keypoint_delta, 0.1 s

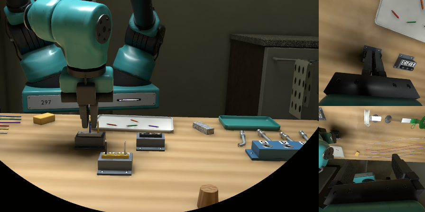R -385 -78 623, 0 100 0, -96 0 -27, 94. L -133 194 659, -2 97 26, 99 -1 11, 6. Camera 1067, 1 24 97, 100 -3 0

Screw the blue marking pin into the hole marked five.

R500500500 L505500501481500504478500483
